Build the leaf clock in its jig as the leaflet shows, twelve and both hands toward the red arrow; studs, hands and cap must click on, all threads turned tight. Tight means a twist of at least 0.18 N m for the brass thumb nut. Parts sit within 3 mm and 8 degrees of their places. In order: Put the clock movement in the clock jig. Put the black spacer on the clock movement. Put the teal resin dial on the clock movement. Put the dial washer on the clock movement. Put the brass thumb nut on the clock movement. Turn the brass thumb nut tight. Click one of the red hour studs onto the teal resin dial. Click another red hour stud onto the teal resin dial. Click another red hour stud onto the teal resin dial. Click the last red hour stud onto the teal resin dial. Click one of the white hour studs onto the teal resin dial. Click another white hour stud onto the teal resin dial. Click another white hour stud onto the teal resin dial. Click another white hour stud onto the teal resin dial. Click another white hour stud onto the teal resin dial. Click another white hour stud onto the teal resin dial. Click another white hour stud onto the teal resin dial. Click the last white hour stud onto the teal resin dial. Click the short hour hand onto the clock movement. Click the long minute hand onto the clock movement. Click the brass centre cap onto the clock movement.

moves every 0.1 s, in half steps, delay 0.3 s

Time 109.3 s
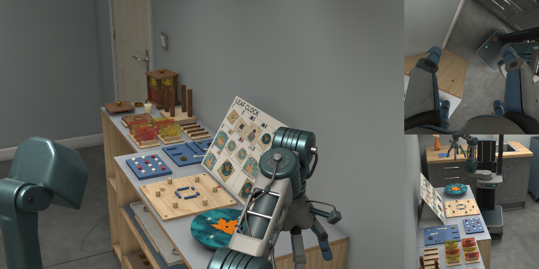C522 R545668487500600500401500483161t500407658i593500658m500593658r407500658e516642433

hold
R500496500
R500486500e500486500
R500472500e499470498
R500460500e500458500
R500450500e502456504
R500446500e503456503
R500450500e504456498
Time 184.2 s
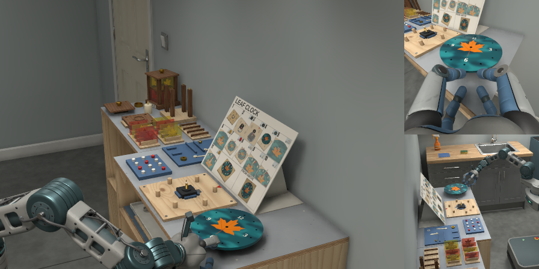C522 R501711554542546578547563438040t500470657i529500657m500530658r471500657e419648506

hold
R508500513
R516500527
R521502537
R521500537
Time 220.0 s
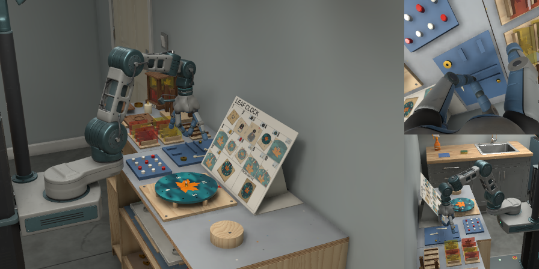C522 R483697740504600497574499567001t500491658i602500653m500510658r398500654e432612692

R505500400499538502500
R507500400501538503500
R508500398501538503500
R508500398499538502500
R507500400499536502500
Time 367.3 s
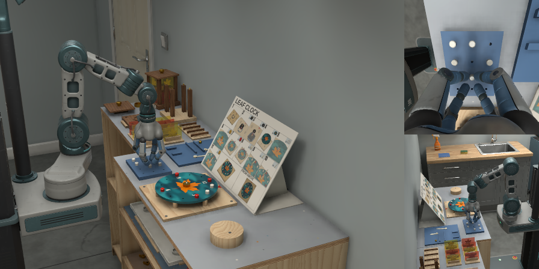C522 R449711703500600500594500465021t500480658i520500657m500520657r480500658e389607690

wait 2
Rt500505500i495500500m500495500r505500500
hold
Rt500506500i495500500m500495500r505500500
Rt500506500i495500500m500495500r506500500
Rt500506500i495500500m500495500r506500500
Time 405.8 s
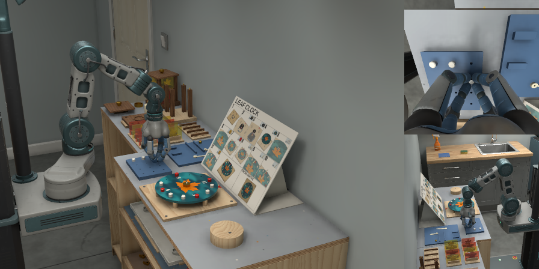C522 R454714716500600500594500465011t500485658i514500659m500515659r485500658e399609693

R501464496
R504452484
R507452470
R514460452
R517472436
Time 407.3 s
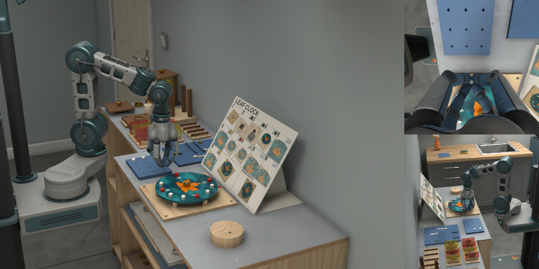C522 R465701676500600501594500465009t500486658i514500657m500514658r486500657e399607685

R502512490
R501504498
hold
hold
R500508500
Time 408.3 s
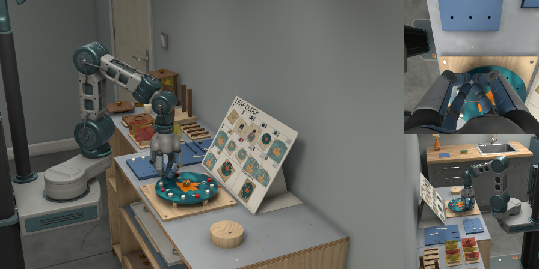C522 R468706664500600500594500465009t500486658i514500657m500514658r486500657e407607682

Rt500504498i494500497m500494497r505500497
Rt500501499i498500499m500498499r502500499
Rt500499500i501500500m500501500r499500500
Rt500497500i503500500m500503500r497500500
Rt500496500i504500500m500504500r496500500
Rt500497500
Ri502500500m500502500r499500500
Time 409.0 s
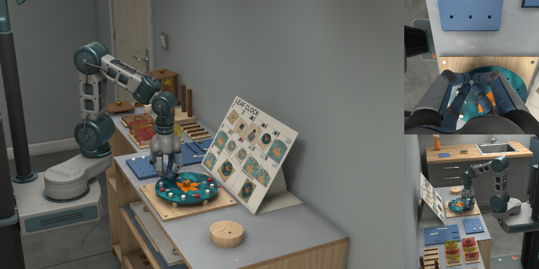C522 R468706664500600500594500465011t500485658i515500658m500515658r485500657e407607682

hold
hold
R500496500
R500494500
R500494500
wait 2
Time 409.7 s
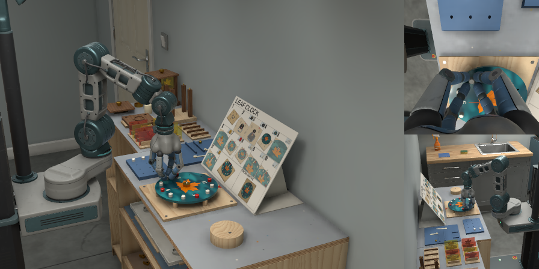C522 R468706664500600500594500465018t500482658i518500658m500518658r482500657e407607682

Rt500506500i495500500m500494500r504500501
hold
Rt500506500i495500500m500494500r505500500
Rt500506500i494500500m500494500r506500500
Rt500506500i495500500m500494500r506500500
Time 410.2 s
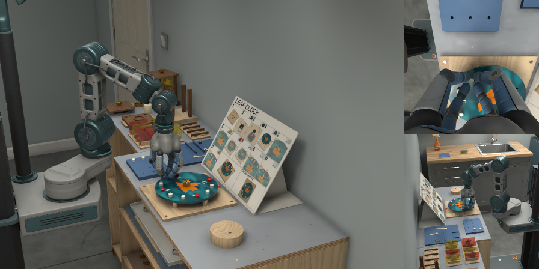C522 R468705664500600500594500465016t500483658i518500658m500518658r483500657e406607682

Rt500503499i494500499m500496499r506500499
Rt500501499i493500499m500499499r507500499
Rt500506497i493500497m500492496r507500496
Rt500509496i490500494m500489494r510500494
R500506500
R500512500
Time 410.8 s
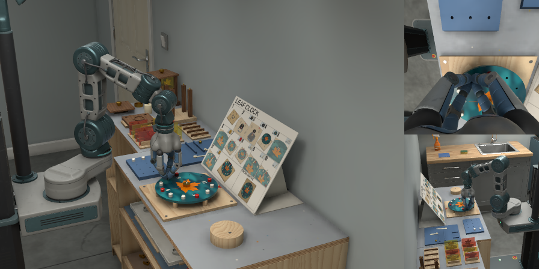C522 R468705664500600500594500465005t500489659i511500659m500512659r489500659e406607682

R500518500
R500520500
R500520500
R500518500t500506497i493500496m500492496r507500496
R500510500t500502499i498500499m500497499r502500499
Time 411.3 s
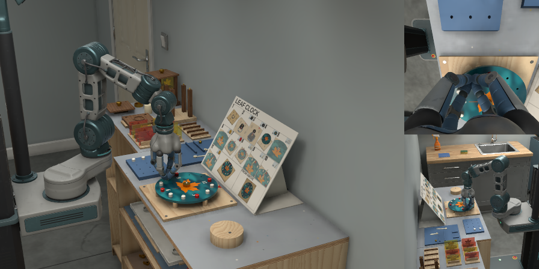C522 R468706664500600500594500465002t500490658i511500658m500511658r489500658e407607682

R500502500t500499500i501500500m500501500r499500500
R500504500t500497500i503500500m500503500r497500500
R500510500t500495500i505500500m500505500r495500500
Rt500491499i505500499m500508499r495500499
Rm500508499r495500499
Rt500495499m500507500r498500500
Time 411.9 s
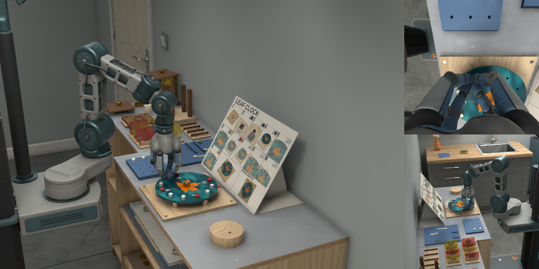C522 R468706664500600500594500465006t500488658i513500658m500512658r487500658e406607682

Rt500501500m500501500r499500500
Rt500505500i495500500m500496500r505500500
Ri496500500m500496500
Rt500505500i495500500m500496500r505500500
Rt500505500i499500500m500496500r501500500
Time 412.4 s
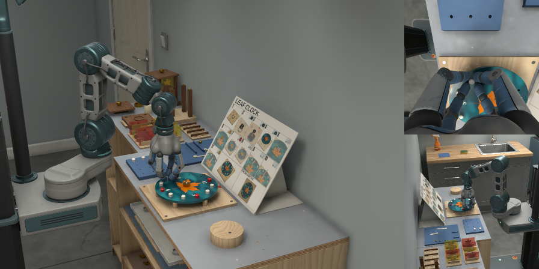C522 R468707664500600500594500465020t500481657i518500657m500520657r482500658e407607682

Rt500505500m500496501
Rt500500499i500500499m500495500r500500499
Rt500503498i494500497m500496498r507500497
Rt500506496i489500495m500492495r511500495
Rt500510495i486500493m500489492r514500493
R500498500i488500494m500489493
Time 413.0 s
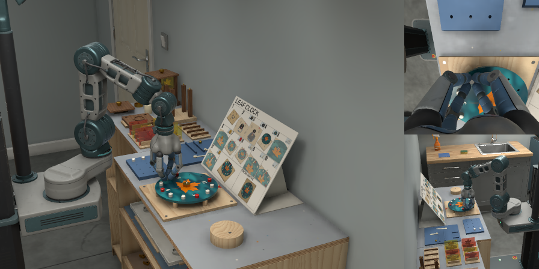C522 R468707664500600500594500465010t500486658i515500658m500515659r485500658e407607682

R500496500t500507497i490500495m500491495r511500495
R500492500t500505498i493500497m500496498r508500497
R502492501r507500497
R502490501m500497498
R500488500t500504498i493500497m500496498r507500496
Rt500503501i497500501m500499502r504500501
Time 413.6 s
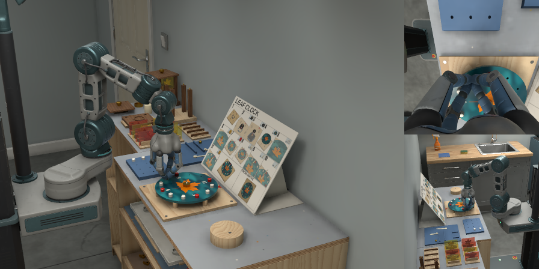C522 R468706664500600500594500465003t500489656i511500656m500511655r489500657e406607682

Rm500500502
Rt500504501i496500501m500499502
Rt500506499i494500499m500496500r506500499
R499498502t500496499i503500499m500502500r496500498
R495492509t500489500i508500498m500508499r491500498
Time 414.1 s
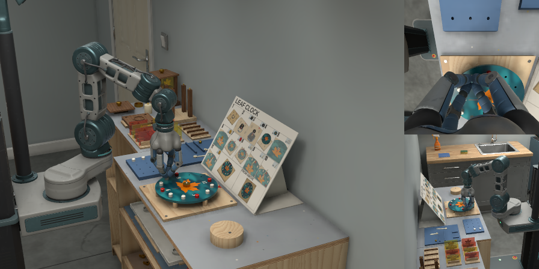C522 R468704664500600500594500465005t500489659i512500659m500513657r489500659e406607683

R490488520t500488500i508500498
R480490544t500494499r494500499
R469494565
R461498582
R459500589e450500520
R458502591
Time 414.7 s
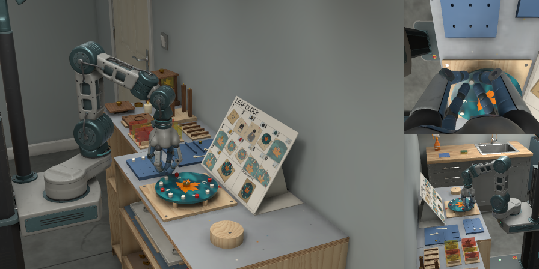C522 R466702669500600500594500465022t500479659i519500657m500519657r481500658e402607684

R457502593
R460502592
R458502591
R456504590
R459506589
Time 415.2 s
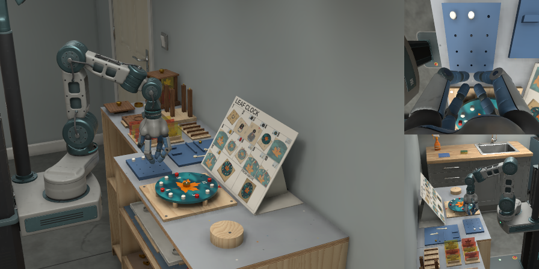C522 R455702692500600500594500465021t500480658i520500657m500520657r480500657e389607688

R466514579
R472522564
R482530538
R492530516
R499520504
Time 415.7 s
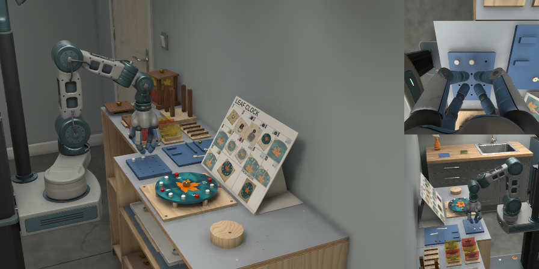C522 R444704716500600499594500465021t500480658i520500657m500520657r480500657e384607689

hold
R500500500
hold
R500500500
R500510500
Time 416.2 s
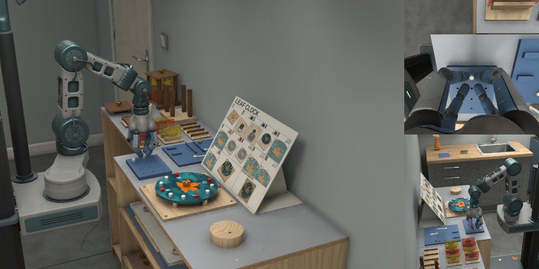C522 R441710721500600500594500465021t500480658i520500657m500520657r480500657e387608691

R500518500
R500520500
R500518500
R501512498
hold
hold
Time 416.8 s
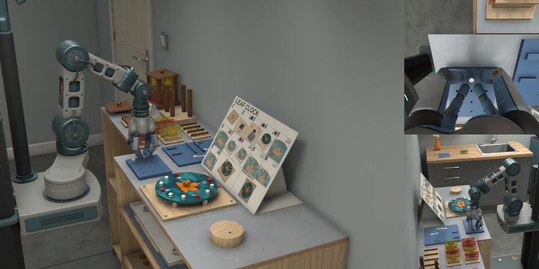C522 R441713721500600500594500465021t500480658i520500657m500520657r480500657e388608692

R500500500t500505500i495500500m500496500r505500500
hold
Rt500505500m500496500r505500500
Rt500505500i495500500m500496500r505500500
Rt500505500i495500500m500496500r505500500
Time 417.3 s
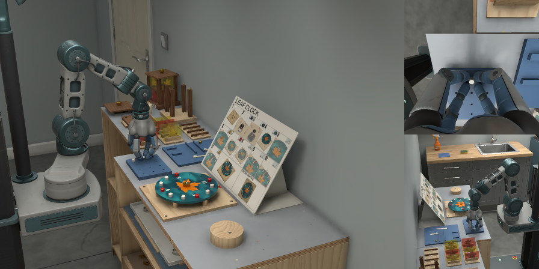C522 R441714721500600500594500465020t500481658i519500657m500520657r481500657e389608693

Rt500501500i499500500m500496501r500500499
Rt500503499i496500498m500498499r504500498
Rt500506496i492500495m500493496r509500495
R500500500i491500495
R501482498m500493496
R503462497
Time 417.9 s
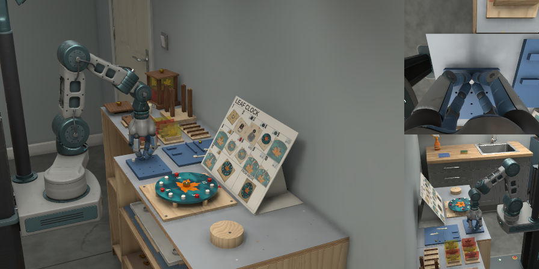C522 R441714721500600500594500465010t500486658i515500658m500515658r485500658e389608693

R513452488
R523452479
R535462462
R548474450
R559486439
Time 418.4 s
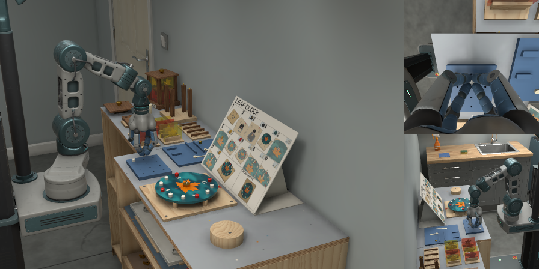C522 R442707720500600500594500465009t500487657i514500657m500515657r486500657e386607691

R568494431
R570500426
R573500425
R572500426
R570500426
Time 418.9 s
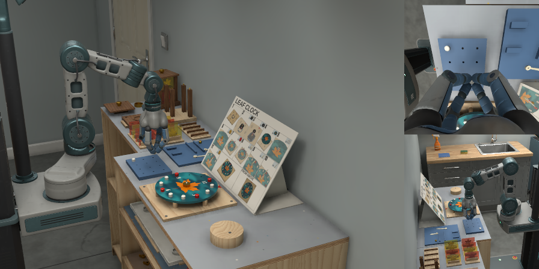C522 R456701706500600500594500465009t500487657i514500657m500515657r486500657e392607689

R570502426
R570502426
R565502433
R556506440
R537512458e538510490
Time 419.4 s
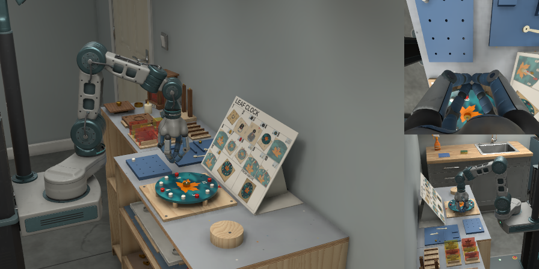C522 R475701686499600500594501465009t500487657i514500657m500515657r486500657e409608686

R521514478
R507510494
hold
hold
hold
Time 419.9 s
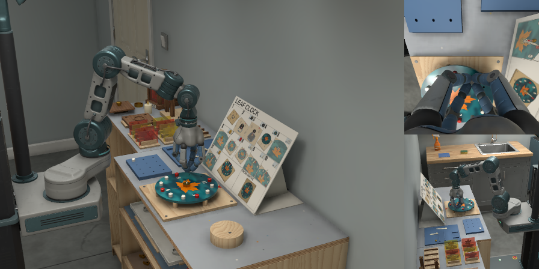C522 R488703673499600500594501465009t500487657i514500657m500515657r486500657e422610682

R497510501
R497518501
R499512502
hold
R500500500
